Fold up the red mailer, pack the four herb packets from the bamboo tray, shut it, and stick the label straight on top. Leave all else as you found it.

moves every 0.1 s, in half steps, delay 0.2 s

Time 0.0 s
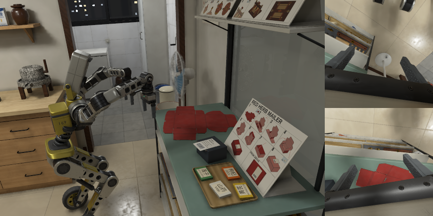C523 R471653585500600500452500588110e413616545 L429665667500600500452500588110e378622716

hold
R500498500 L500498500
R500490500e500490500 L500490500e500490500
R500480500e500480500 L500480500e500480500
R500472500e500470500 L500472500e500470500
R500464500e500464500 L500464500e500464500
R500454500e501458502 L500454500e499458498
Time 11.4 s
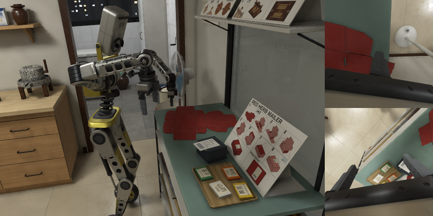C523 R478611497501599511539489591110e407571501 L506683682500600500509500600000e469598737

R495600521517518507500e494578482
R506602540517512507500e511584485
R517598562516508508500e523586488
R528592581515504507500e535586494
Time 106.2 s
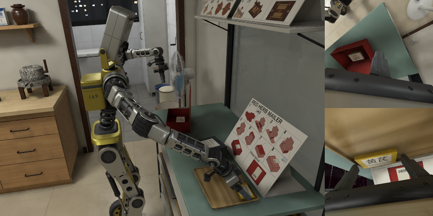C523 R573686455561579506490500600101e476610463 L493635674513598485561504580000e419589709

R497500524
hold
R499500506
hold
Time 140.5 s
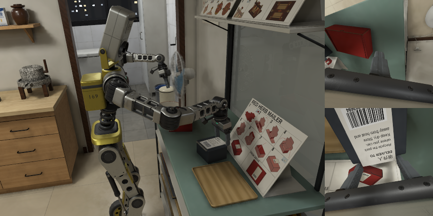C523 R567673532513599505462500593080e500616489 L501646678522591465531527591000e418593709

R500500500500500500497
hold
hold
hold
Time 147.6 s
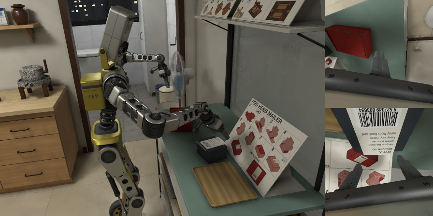C523 R565665531546586523439512578076e486613470 L501646678522591465531527591000e418593709

R495496496474446521500
R495496496476446522500
R495494496479446522500
R493494497483444524500
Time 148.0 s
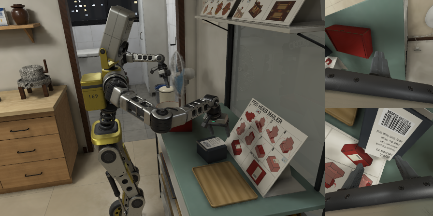C523 R564664530522596519412512545076e493612477 L501646678522591465531527591000e418593709

R493494497486444525500
R495494496489444525500
R495496496493444527500
R493498497497444527500
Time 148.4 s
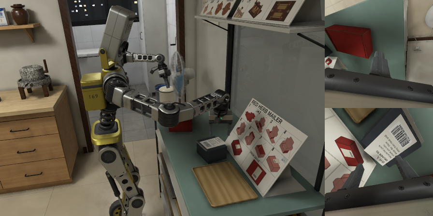C523 R562662530497599512400496504076e501610488 L501646678522591465531527591000e418593709

R493508497500448524500
R493516497502456523500
R497512500500474514500
hold
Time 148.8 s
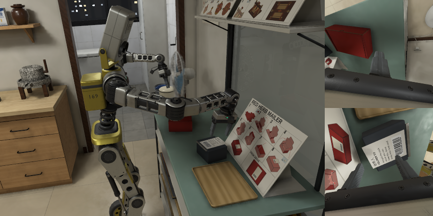C523 R561664529474596507409477467076e508609500 L501646678522591465531527591000e418593709

hold
hold
R496524498
R492544496
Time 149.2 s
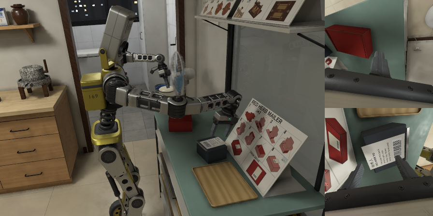C523 R561664529472596505410475463076e508609502 L501646678522591465531527591000e418593709

R492544496
R492532496
R492516496e493502487
R492504496e495496486
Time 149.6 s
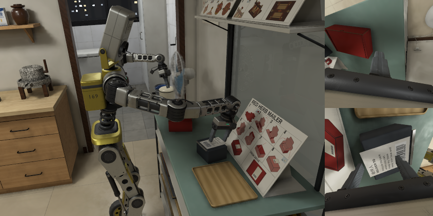C523 R559672528472596505410476463076e507613501 L501646678522591465531527591000e418593709

R494492499
R496490498
R499490498
R496488498
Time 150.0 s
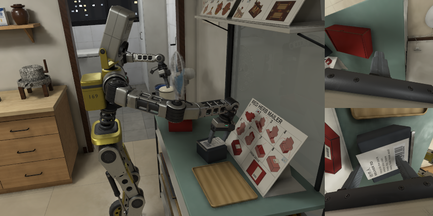C523 R558672528472596505410476463076e506613499 L501646678522591465531527591000e418593709

R494490499
R496490498
R496490498
R494492499
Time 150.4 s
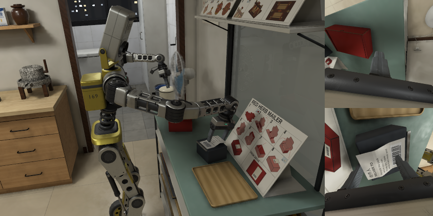C523 R557670528472596505410476463076e506612497 L501646678522591465531527591000e418593709

R494496499
R499498498
hold
hold
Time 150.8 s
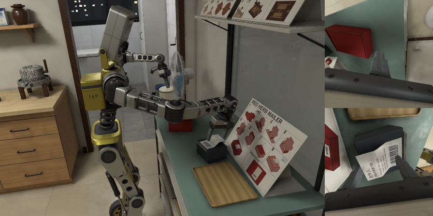C523 R556669527472596505410476463076e505612496 L501646678522591465531527591000e418593709

hold
R498492501
R498484501
R500482500
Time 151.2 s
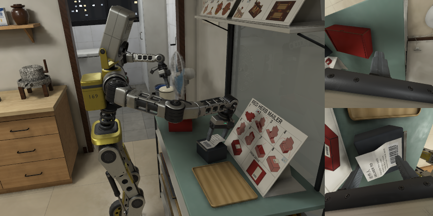C523 R556668527472596505410476463076e505611496 L501646678522591465531527591000e418593709

R499484498
R499490498
hold
hold
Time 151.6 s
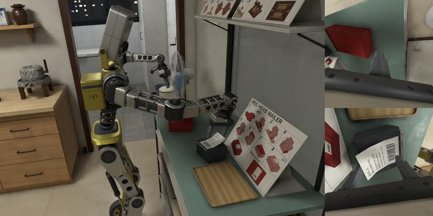C523 R556665527472596505410476463076e505610495 L501646678522591465531527591000e418593709

hold
R503504500500500500488
R505506504500500500473
R507508503
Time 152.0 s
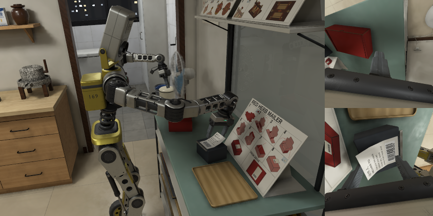C523 R556665527472596505410476463076e505610495 L501646678522591465531527591000e418593709

R508508504500500500484
R508508504
R508508504500500500483
R508508501
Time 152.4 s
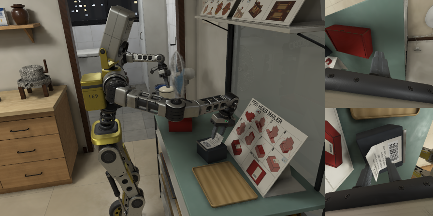C523 R558667528472596505410476463033e506611498 L501646678522591465531527591000e418593709

R507506503
R506504501
hold
hold
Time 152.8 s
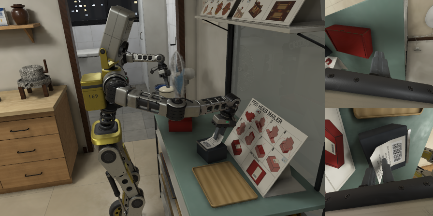C523 R559668528472596505410475463016e507611500 L501646678522591465531527591000e418593709

R501500502500500500484
hold
hold
hold
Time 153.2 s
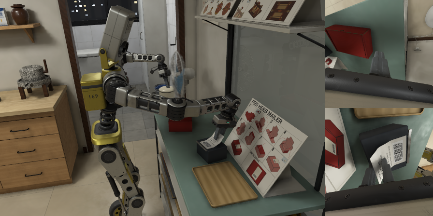C523 R559668528471595505410474464003e507611500 L501646678522591465531527591000e418593709

R500500500
hold
hold
hold
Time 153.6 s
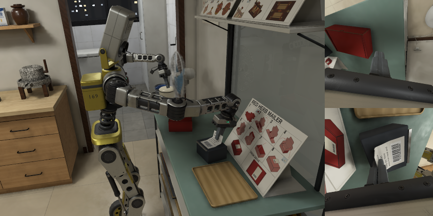C523 R559668528472596505410475463000e507611501 L501646678522591465531527591000e418593709

R493490497
R488478497
R483468493
R477462489
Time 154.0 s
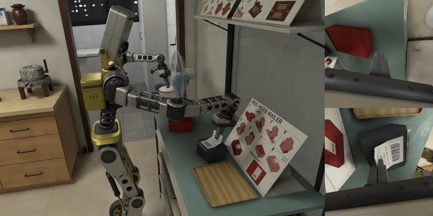C523 R558666528472596505410476463000e507610498 L501646678522591465531527591000e418593709

R473458487
R471456487
R470456489
R473456490500500500500e485478469
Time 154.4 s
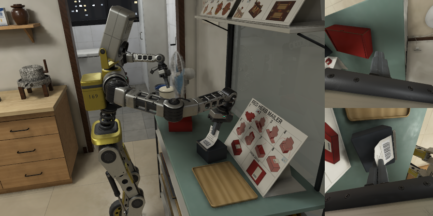C523 R553657526472596505410476464000e503608491 L501646678522591465531527591000e418593709

R479454491502500499500
R483450493502500496500
R489450495504500495500e492470481
R494452499504500495500e491466484
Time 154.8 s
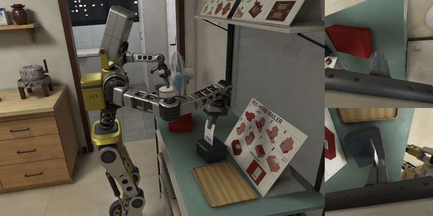C523 R548648524473596506410477463000e501604486 L501646678522591465531527591000e418593709

R497470500502500496500e498482494
hold
hold
hold
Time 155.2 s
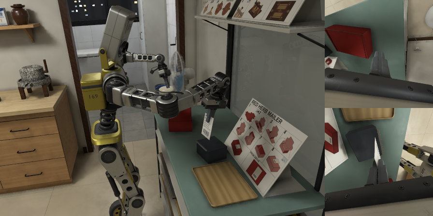C523 R547640523477597508409481463000e499599482 L501646678522591465531527591000e418593709

R490464527500508503500e506474508 Le500502500
R479434557499516506500e510450517
R469446584499516506500e517460527
R461480604499516506500e519484533
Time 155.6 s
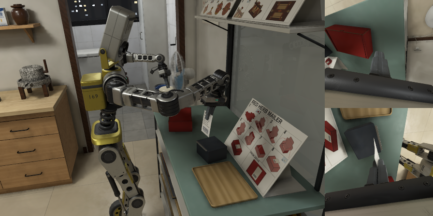C523 R545635527476597509408480467000e499597483 L501646678522591465531527591000e418593709

R457502612501514504500
R457508612501512504500
R458508614501512504500
R458508614501512504500
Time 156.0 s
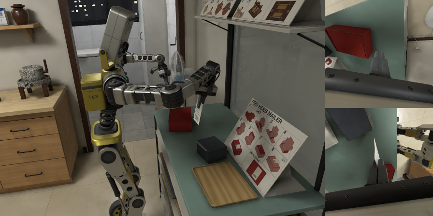C523 R536631553473596511405476478000e505592493 L501646678522591465531527591000e418594709

R457508615499510506500e524502564
R455508613499510506500e522498573
R458508614501512504500e519496578
R458510614501512504500
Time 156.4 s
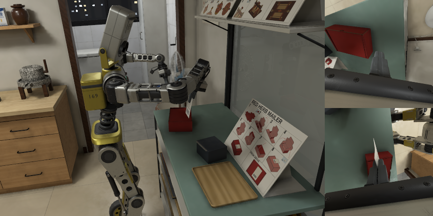C523 R528632575471595512405473485000e510593503 L501645678522591465531527591000e418593709

R458506614501512504500
R457508612501512504500
R459514611501512504500
R461526607499514506500
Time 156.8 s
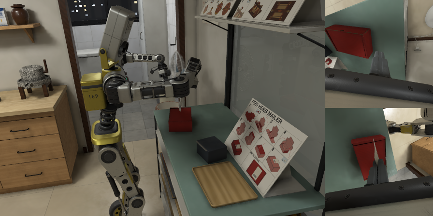C523 R519634600469594515405469494000e513593521 L501646678522591465531527591000e418593709

R469554584500516507500
R478572558500514507500
R490552527500510503500
hold
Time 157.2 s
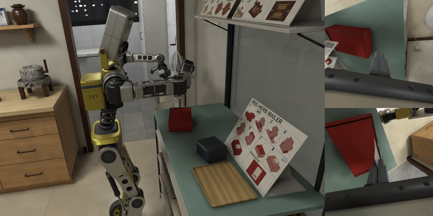C523 R511645621465592517407464506000e512600542 L501646678522591465531527591000e418593709

hold
hold
hold
hold
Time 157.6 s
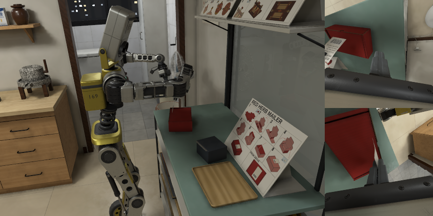C523 R510647622466592518407464507000e512601543 L501646678522591465531527591000e418593709

R496520501
R494536502
R496536501
R502524499
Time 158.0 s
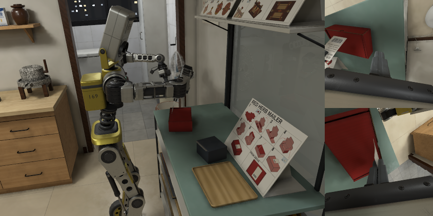C523 R510650622466592518407464507000e511602542 L501646678522591465531527591000e418593709

R518520497
R533522498
R539528499
R539532499
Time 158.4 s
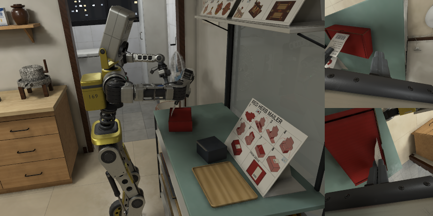C523 R512656622466592518407464507000e511605543 L501646678522591465531527591000e418593709

R535532497
R528532497
R523532498
R517530500
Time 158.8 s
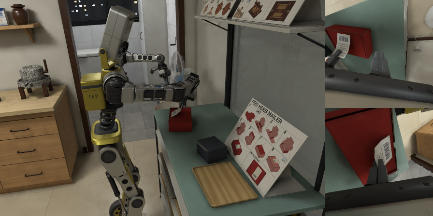C523 R521663622466592518407464507000e510609546 L501646678522591465531527591000e418593709

R510526500e497506510
R506524498e498504504
R504514499
hold
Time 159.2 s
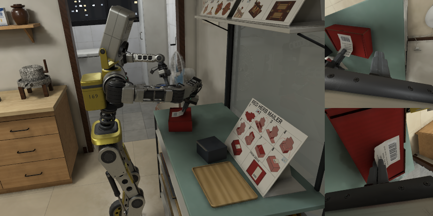C523 R523669622466592518407464507000e509611548 L501646678522591465531527591000e418593709

R500500500
hold
R498500501500500497516
R493498500500500476500
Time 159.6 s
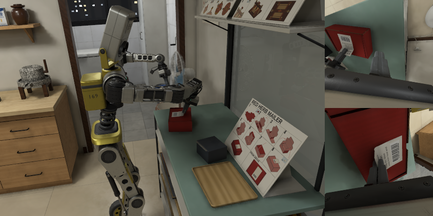C523 R524670621466592518407464507000e509611548 L501646678522591465531527591000e418593709

R486498500498500452526
R484500499495500442500
R487506499495500442513
R494512499496500444500e502464506
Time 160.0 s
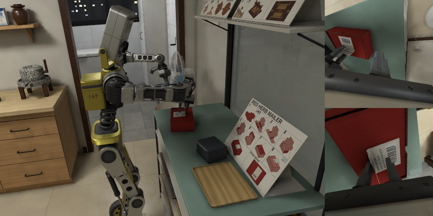C523 R521670622495599516401493508032e511606542 L501646678522591465531527591000e418593709

R500512500497500448517
R508504501498500470500
R516504498497500490518
R523504498
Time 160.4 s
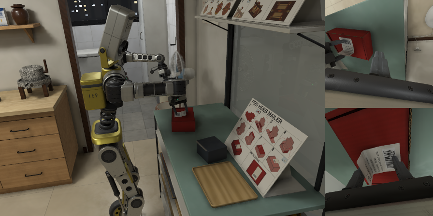C523 R521671622528595514404528507062e511601544 L500645678522591465531527591000e418592709

R520506498
R519506496
hold
hold
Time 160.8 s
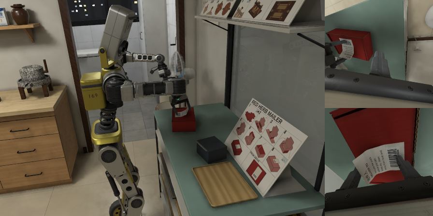C523 R524670621529595514404528507080e511600544 L501646678522591465531527591000e418592709

hold
R509506499
R513506498499500498510
R516506498
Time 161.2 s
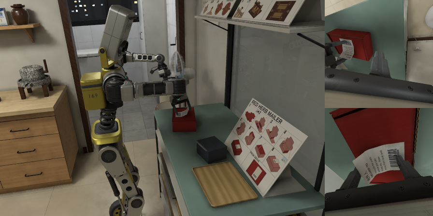C523 R524670621529595514404528507080e511600544 L501646678522591465531527591000e418592709

R513508498500502500511
R518504497
R515506497499500498509
hold
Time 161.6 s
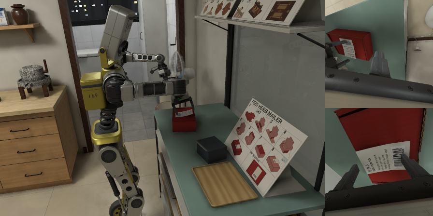C523 R527669621528595514404528507101e511600544 L501646678522591465531527591000e418592709

R506508498
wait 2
R506496498
R504488499497500500460
R496496508492500513460
